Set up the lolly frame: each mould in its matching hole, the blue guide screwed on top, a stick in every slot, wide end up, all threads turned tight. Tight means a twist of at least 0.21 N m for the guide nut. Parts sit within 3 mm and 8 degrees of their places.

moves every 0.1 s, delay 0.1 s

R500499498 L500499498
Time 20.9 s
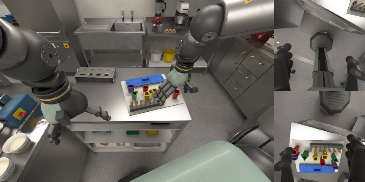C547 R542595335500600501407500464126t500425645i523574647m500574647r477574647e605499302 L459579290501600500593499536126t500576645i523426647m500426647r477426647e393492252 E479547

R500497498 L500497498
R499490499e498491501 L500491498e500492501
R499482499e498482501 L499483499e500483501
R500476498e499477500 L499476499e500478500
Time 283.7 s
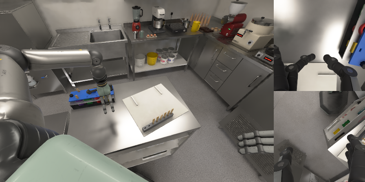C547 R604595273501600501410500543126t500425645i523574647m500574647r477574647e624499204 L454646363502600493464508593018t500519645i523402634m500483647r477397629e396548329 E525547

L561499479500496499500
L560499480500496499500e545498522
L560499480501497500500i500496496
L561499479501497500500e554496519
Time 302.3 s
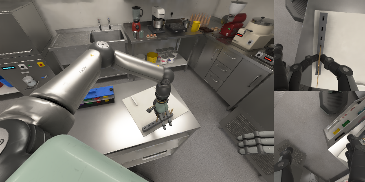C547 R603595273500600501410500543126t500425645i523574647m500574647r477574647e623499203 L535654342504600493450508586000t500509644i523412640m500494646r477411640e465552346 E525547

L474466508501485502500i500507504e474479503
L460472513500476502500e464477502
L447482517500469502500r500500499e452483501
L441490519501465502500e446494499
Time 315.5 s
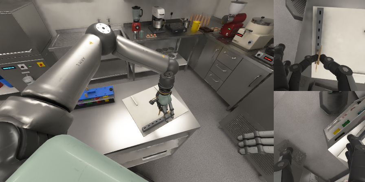C547 R603595273500600501410500543126t500425645i523574647m500574647r477574647e623499203 L536643349504600494452507587000t500509644i523415642m500493646r477421644e467537344 E525547

L447491526499503500500
L443496527500503500500i500503501
L444498527500504500500e456504501
L444500527500504500500e458507499
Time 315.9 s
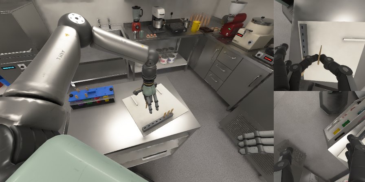C547 R604595273500600501410500543126t500425645i523574647m500574647r477574647e624499203 L514638360504600494456508590000t500509644i523421644m500493646r477423645e448531345 E525547

L444500527500503501500e458511497
L445500527500503501500
L445500527500503500500
L445499527500504500500
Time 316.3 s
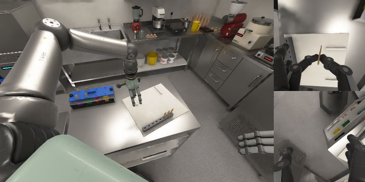C547 R604594273500600501410500543126t500425645i523574647m500574647r477574647e624499203 L487639374503600493462508592000t500509644i523422645m500493646r477423645e425535342 E525547

L445499526500504500500e476508494
L446499527500503500500e478509494
L445500527500503500500e484506495
L446499527500504501500e490502496
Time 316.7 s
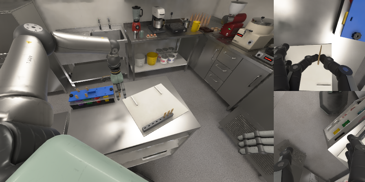C547 R604595273500600501410500543126t500425645i523574647m500574647r477574647e624499203 L466639385503600493466508594000t500509644i523422645m500493646r477423645e416538340 E525547

L445499527500503501500e495502498
L446499527500503500500e498506500
L447499527501504500500e503510503
L450499524
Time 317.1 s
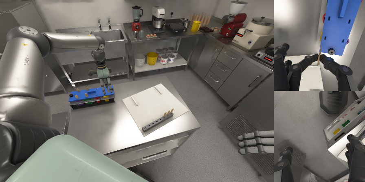C547 R604595273501600501410500543126t500425645i523574647m500574647r477574647e624499203 L442639397503600492471508595000t500509644i523422645m500493646r477423645e413539338 E525547

L453499522500503501500
L462500519500503500500
L471500515501502500500
L481501509e517517507
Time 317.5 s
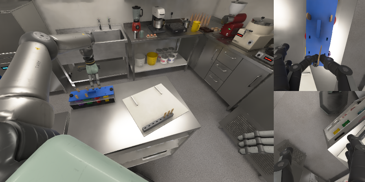C547 R604595273501600501410500543126t500425645i523574647m500574647r477574647e624499203 L422639407503600492476509597000t500509644i523422645m500493646r477423645e418544341 E525547

L489502504e514514505
L495501501
L499499499
hold
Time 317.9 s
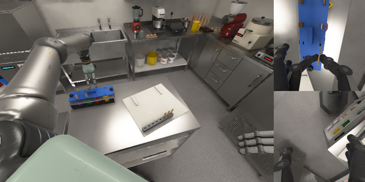C547 R604595273501600501410500543126t500425645i523574647m500574647r477574647e624499203 L415640411503600492477508597000t500509644i523422645m500493646r477423645e423548343 E525547

hold
hold
hold
L501499497
L502498496
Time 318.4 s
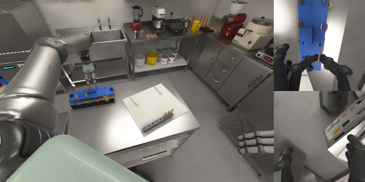C547 R604595273501600501410500543126t500425645i523574647m500574647r477574647e624499203 L415640411502600493477508597000t500509644i523422645m500493646r477423645e422548343 E525547

hold
L501499497500501500500
hold
hold
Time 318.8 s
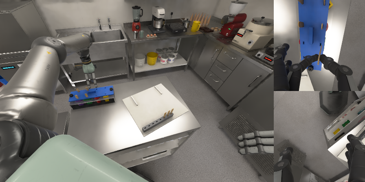C547 R604595273501600501410500543126t500425645i523574647m500574647r477574647e624499203 L416640410502600493477508597000t500509644i523422645m500493646r477423645e422548343 E525547

L501503497499500500500
L501506496498500500500
L501506497498500500500
L500505497
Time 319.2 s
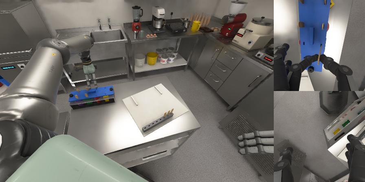C547 R604595273501600501410500543126t500425645i523574647m500574647r477574647e624499203 L416642410502600490477510597000t500509644i523422645m500493646r477423645e424549343 E525547

L500505497
L500507497
L500512497
L500518498
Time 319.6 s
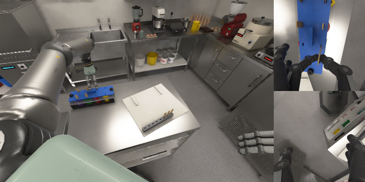C547 R604595273501600501410500543126t500425645i523574647m500574647r477574647e624499203 L416646410502599490477510597000t500509644i523422645m500493646r477423645e426553344 E525547

L500522499
L501524498
L500519498
L500512498
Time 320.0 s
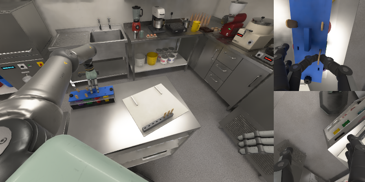C547 R604595273501600501410500543126t500425645i523574647m500574647r477574647e624499203 L416656410502599490477511597000t500509644i523422645m500493646r477423645e429561344 E525547

L500505497
hold
L500499498
hold
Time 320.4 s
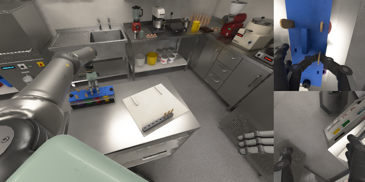C547 R604595273501600501410500543126t500425645i523574647m500574647r477574647e624499203 L416658410502599490477510597000t500509644i523422645m500493646r477423645e429562344 E525547

hold
Lt500495498m500509496
Lt500498499m500503499
Lt500501500m500499500
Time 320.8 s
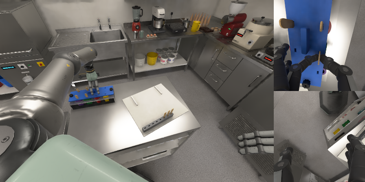C547 R604595273501600501410500543126t500425645i523574647m500574647r477574647e624499203 L416658410502599490477510597000t500509644i523422645m500492646r477423645e429562344 E525547

hold
Lt500501500m500499500
Lt500501500
Lt500503500m500497500
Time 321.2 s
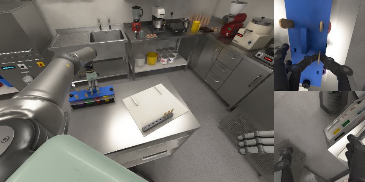C547 R604595273501600501410500543126t500425645i523574647m500574647r477574647e624499203 L416658410502599490477510597002t500510645i523422645m500491646r477423645e429562344 E525547

Lt500506500i500492496m500495500r500492496
Li500484491m500495500r500486492
Li500483490m500496500r500486492
Lt500503500i500485490r500487491
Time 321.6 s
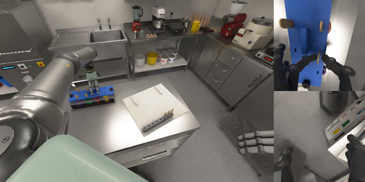C547 R604595273501600501410500543126t500425645i523574647m500574647r477574647e624499203 L416658410502599490477510597012t500515645i523409638m500486646r477412640e429562344 E525547

Li500489492r500488492
L500497497r500490493
L501488497i500496496r500493494
L502478497t500502500m500498500
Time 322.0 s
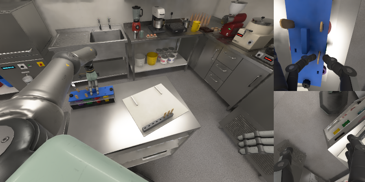C547 R604595273501600501410500543126t500425645i523574647m500574647r477574647e624499203 L416657410502599490477510597014t500517645i523398630m500485646r477400631e429562344 E525547

L510473493500499500500i500499499
L521474487i500496496r500496496
L537481481500498500500i500496496r500496496
L550489475500497501500r500496496
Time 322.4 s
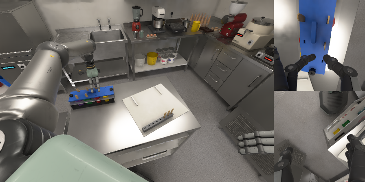C547 R604595273501600501410500543126t500425645i523574647m500574647r477574647e624499203 L425647406503600490475510596018t500519645i523400631m500483646r477401633e419550342 E525547

L556494473500497501500i500496496
L559497473500497500500i500496496
L559499473500497500500i500496496
L558500473500497500500r500496496e511497505
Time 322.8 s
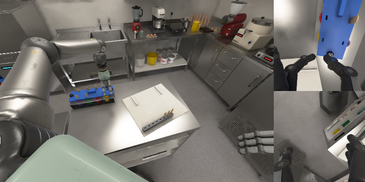C547 R604595273501600501410500543126t500425645i523574647m500574647r477574647e624499203 L447645396502600491471509595018t500519645i523400632m500483646r477402633e415547340 E525547

Re500499502 L558499473500496500500
L557499473500496500500
L557500472500497499500
L558499473500497499500r500496496e528500509
